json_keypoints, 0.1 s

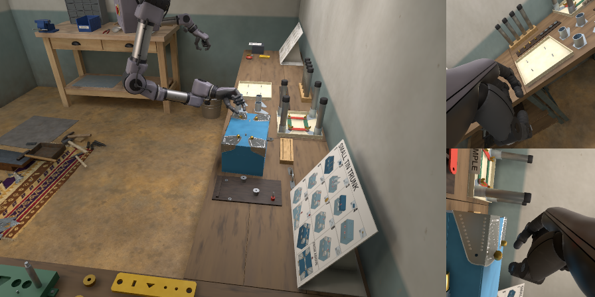R 354 -379 989, 20 -87 -45, 97 10 23, 12, tips 15 28 124, 22 66 126, 5 43 74, -11 40 66, -27 38 60. L 462 438 1043, 4 -2 -100, -87 50 -5, 11, tips 16 -28 108, 22 -65 110, 5 -43 74, -11 -40 66, -27 -38 59. Base. Camera -221 -1549 1623, 32 77 -55, 92 -38 0
{"right": {"points": [329.8, -274.8, 1043.2, 338.4, -380.7, 985.2, 369.2, -377.4, 992.6], "thumb": [15.0, 27.6, 124.4], "index": [22.1, 65.5, 125.5], "middle": [5.0, 43.5, 74.1], "ring": [-11.3, 40.2, 65.8], "little": [-27.1, 38.0, 59.7]}, "left": {"points": [456.4, 440.3, 1162.6, 448.1, 445.4, 1042.0, 475.2, 429.9, 1043.5], "thumb": [15.8, -27.8, 108.4], "index": [22.5, -64.8, 109.9], "middle": [5.0, -43.4, 74.1], "ring": [-11.3, -40.0, 66.1], "little": [-27.1, -37.6, 59.3]}, "base": [0.0, 0.0, 0.000]}

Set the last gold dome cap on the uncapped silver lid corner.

{"right": {"points": [329.7, -275.0, 1039.4, 338.4, -380.7, 981.2, 369.2, -377.5, 988.5], "index": [21.7, 65.8, 125.6], "middle": [5.0, 43.5, 74.2], "ring": [-11.3, 40.9, 65.3], "little": [-27.0, 38.3, 59.3]}, "left": {"points": [456.4, 440.4, 1162.6, 448.1, 445.5, 1042.0, 475.3, 429.9, 1043.5], "thumb": [15.9, -27.8, 108.4], "index": [22.2, -65.5, 110.2], "middle": [5.0, -43.5, 73.6], "ring": [-11.5, -40.0, 66.2], "little": [-27.3, -37.6, 59.3]}}
